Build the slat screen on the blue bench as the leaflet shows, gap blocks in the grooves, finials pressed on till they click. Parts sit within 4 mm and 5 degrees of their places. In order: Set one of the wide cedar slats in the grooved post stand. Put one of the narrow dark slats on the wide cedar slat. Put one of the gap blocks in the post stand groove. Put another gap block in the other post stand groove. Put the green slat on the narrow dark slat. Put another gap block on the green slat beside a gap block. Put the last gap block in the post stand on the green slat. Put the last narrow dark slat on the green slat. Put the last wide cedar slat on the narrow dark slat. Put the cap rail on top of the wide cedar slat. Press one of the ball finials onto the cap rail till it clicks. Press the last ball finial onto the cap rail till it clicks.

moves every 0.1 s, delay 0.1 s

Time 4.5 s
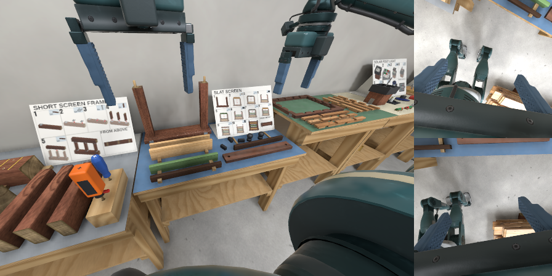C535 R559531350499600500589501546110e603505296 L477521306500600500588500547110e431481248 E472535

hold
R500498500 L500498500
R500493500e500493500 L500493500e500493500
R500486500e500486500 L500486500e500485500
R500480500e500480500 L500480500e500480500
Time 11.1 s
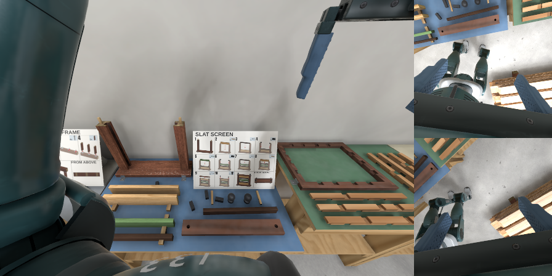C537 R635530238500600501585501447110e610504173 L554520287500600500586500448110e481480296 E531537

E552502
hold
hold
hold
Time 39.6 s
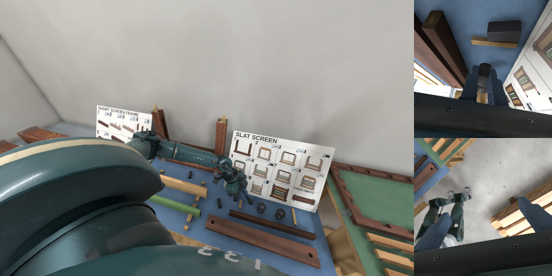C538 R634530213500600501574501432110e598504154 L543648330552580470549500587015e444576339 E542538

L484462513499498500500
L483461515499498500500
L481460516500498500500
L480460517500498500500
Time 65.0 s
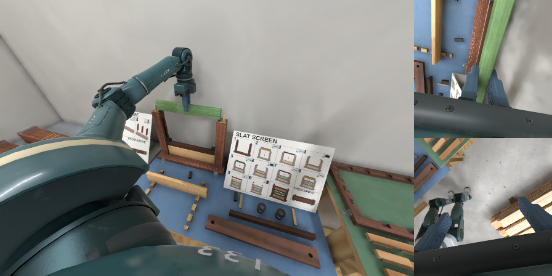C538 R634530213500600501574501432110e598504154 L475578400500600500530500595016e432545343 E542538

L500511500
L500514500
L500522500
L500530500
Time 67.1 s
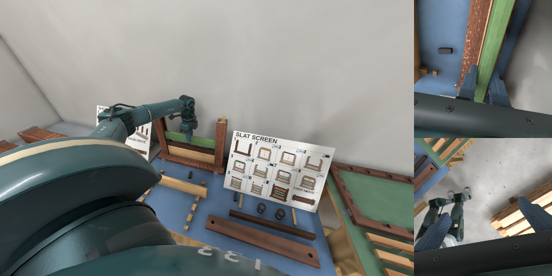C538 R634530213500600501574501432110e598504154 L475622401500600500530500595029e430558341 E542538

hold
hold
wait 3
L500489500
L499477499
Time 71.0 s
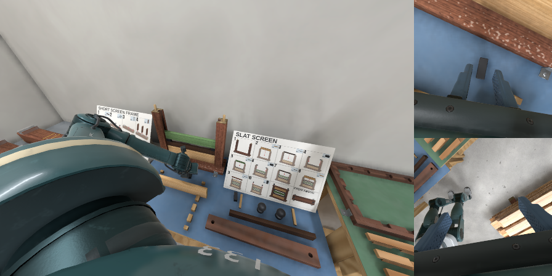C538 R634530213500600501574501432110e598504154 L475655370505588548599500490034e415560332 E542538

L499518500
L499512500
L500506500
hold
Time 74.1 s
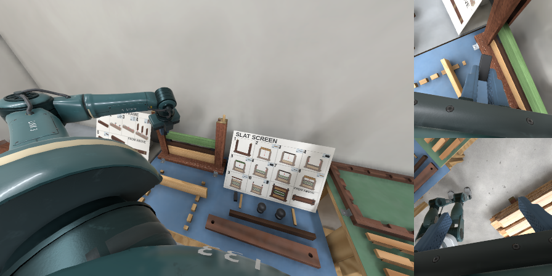C538 R634530213500600501574501432110e598504154 L447590382470588537577499564015e401540321 E542538

L488473523500482501500
L491478527500482500500
L494484532501482500500
L497490535501482501500e532510527
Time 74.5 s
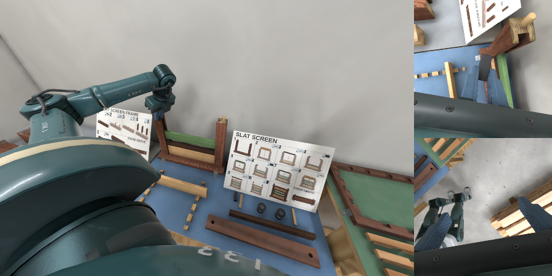C538 R634530213500600501574501432110e598504154 L442579392461588527556500583015e410545330 E542538

L500496536500484501500
L502498534501486501500
L502501527501489501500
L502502520501493501500
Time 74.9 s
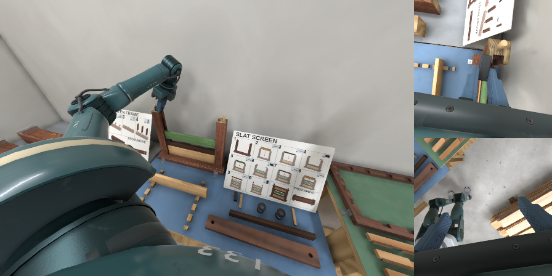C538 R634530213500600501574501432110e598504154 L442577407456588516535500594015e425548340 E542538

L501501511501496501500
hold
L500500501
hold
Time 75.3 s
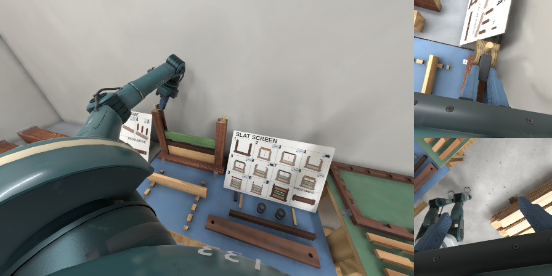C538 R634530213500600501574501432110e598504154 L442577411454588514530500595015e429548342 E542538

L500501500
L500505501500501499500
L500510501
L500511500
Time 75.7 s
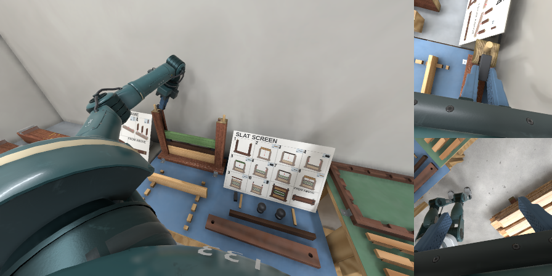C538 R634530213500600501574501432110e598504154 L442579411455588515531500595015e428548341 E542538

L500510500
L500512500
L500515500
L500522500
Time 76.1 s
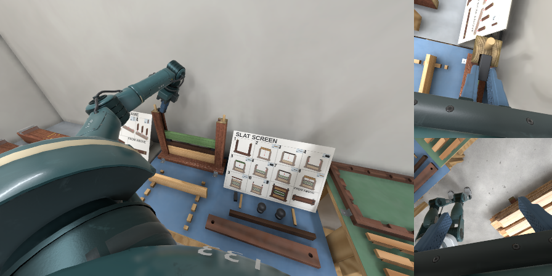C538 R634530213500600501574501432110e598504154 L442584411455588515531500595015e427550341 E542538

L500529500
L500532500
L500533500
L500533500
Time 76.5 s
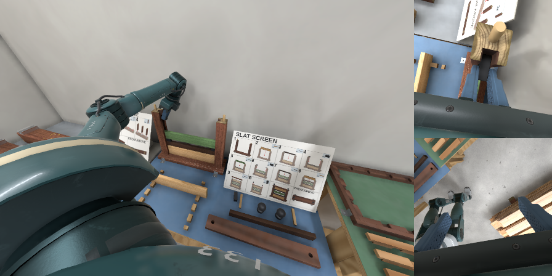C538 R634530213500600501574501432110e598504154 L442597411455588515531500595015e427553340 E542538

L500531500
L500526500
L501519500
L501513500
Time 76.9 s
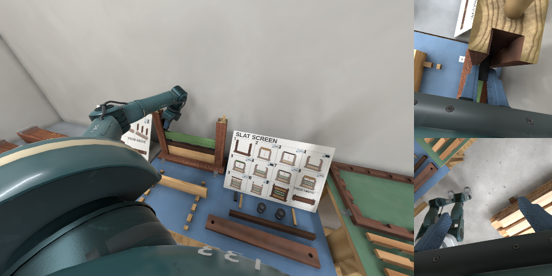C538 R634530213500600501574501432110e598504154 L442609411455588515531500595015e427557340 E542538

L500509500
hold
L500501500
hold
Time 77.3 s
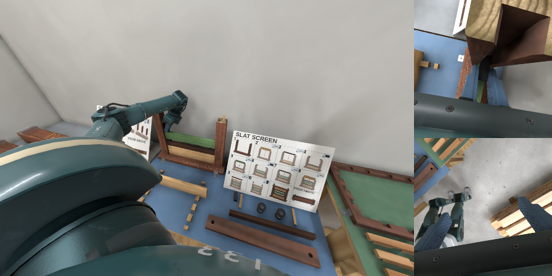C538 R634530213500600501574501432110e598504154 L442612411455588515531500595015e427557340 E542538

hold
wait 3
L500501500500500500519
hold
hold
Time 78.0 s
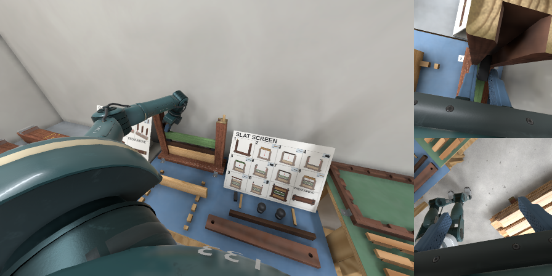C538 R634530213500600501574501432110e598504154 L443612411455588515531500595029e428557340 E542538

hold
hold
hold
L504490499
L508479495
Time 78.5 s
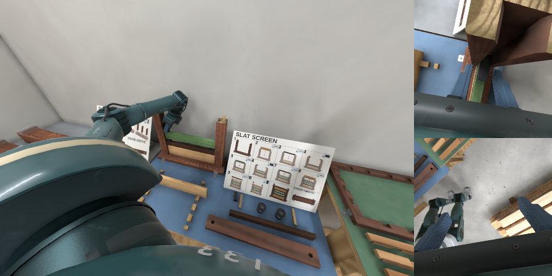C538 R634530213500600501574501432110e598504154 L443611411455588515531500595034e428557340 E542538

L510472484499496498500
L509473473498492495500
L504483463498488492500
L500494457498486491488
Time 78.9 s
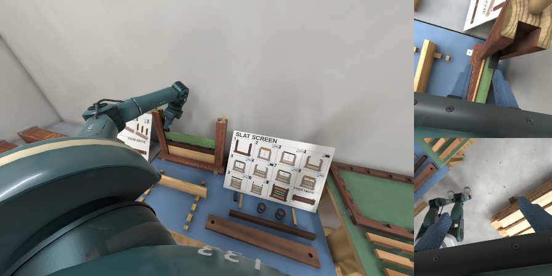C538 R634530213500600501574501432110e598504154 L446600400460591509521499598034e421553337 E542538

L502502457498485490500
L507506460498484489500
L514510464499484489500
L520514469500484489500
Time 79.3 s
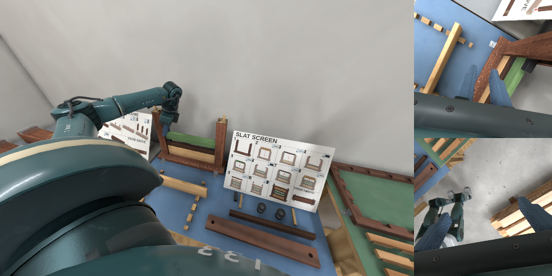C538 R634530213500600501574501432110e598504154 L449602383473596501498499600022e411548331 E542538

L526516472500484489500
L530517475500484490500
L533519478501485490500
L534520480502485490500
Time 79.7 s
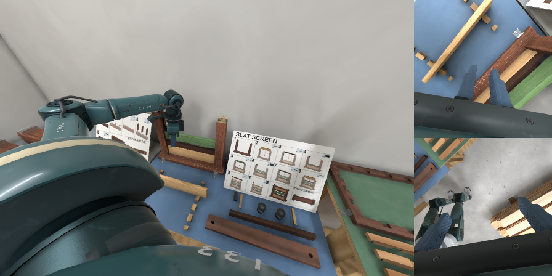C538 R634530213500600501574501432110e598504154 L462610372489599497475500597022e409548329 E542538

L535520480503485490500
L536520481504485490500
L537520482505485490500
L537520482505485490500
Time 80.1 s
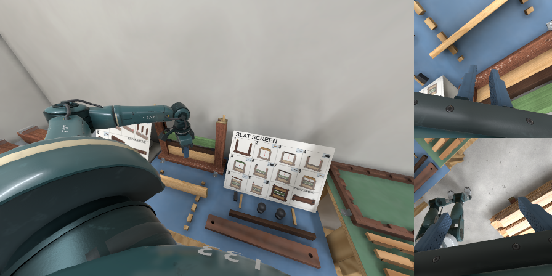C538 R634530213500600501574501432110e598504154 L478619364503600503453499588022e410550330 E542538

L536520483505485491500
L536520483505484491500
L535520483506484492500e513515507
L535520483507485492500
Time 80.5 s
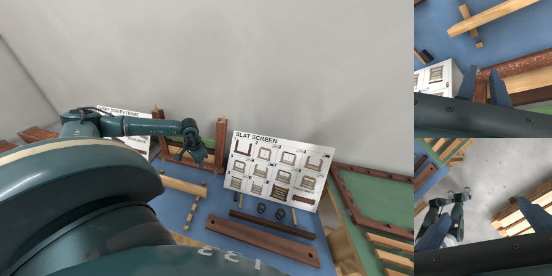C538 R634530213500600501574501432110e598504154 L493628356514598513434500575022e415557332 E542538

L536519484508485492500
L535519483508485493500
L534519484508484494500
L534519484508484494500
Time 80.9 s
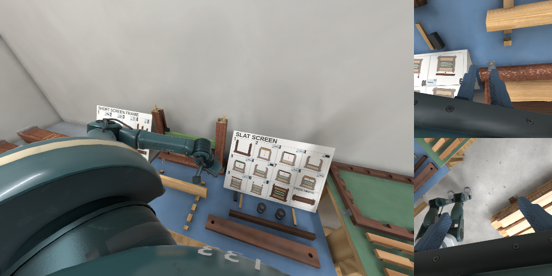C538 R634530213500600501574501432110e598504154 L509636349520594528419500558022e425569335 E542538

L534519485509485494500
L533519485509485495500
L532520484509484496500e541536493
L530521484509484496500e546525497
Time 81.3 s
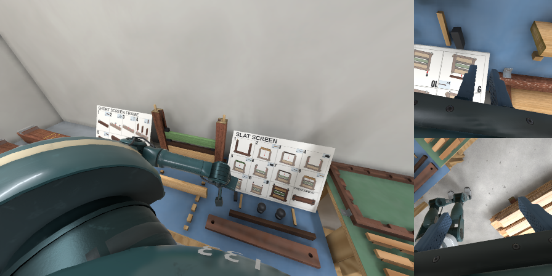C538 R634530213500600501574501432110e598504154 L523645342518588544407500538022e441586333 E542538

L527520487509486497500e551504508
L521519490509488498500e553491512
L513516495507491498500e540490508
L505512498504494499500e524495503
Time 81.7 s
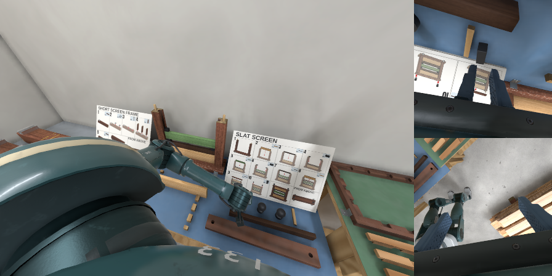C538 R634530213500600501574501432110e598504154 L532653338512580558402500521022e461585336 E542538

L501506499502496500500e512498501
L500502499
hold
hold
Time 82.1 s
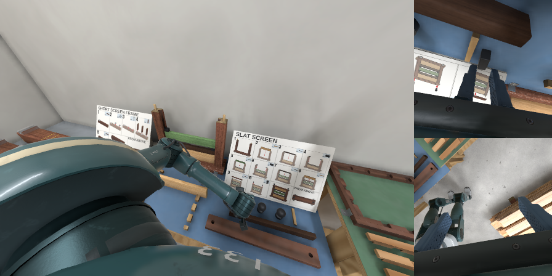C538 R634530213500600501574501432110e598504154 L533655337510579560401500517022e465585336 E542538

L499503501
L499505501
L499506500
L500506499e502498501
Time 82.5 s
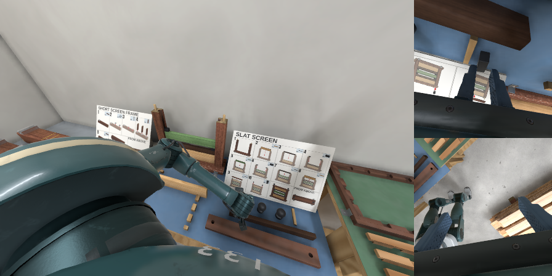C538 R634530213500600501574501432110e598504154 L532657338510579560401500517022e465585336 E542538

L500506500e503497501
L501505501e502499500
Le501500500
hold
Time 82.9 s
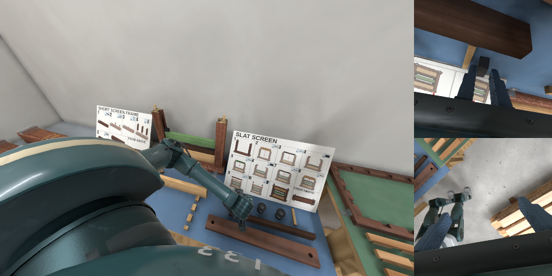C538 R634530213500600501574501432110e598504154 L533659338510579560401500517022e466585336 E542538

L500500500
hold
L500501500
L500505499
L499508499e503500500
L499508500e503498501
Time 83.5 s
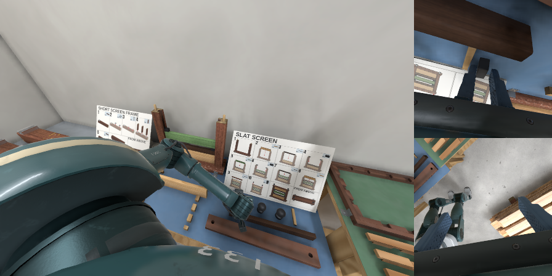C538 R634530213500600501574501432110e598504154 L533660337510580560401500517022e467585335 E542538

L501505501
hold
L500501499
L500500500500500500478
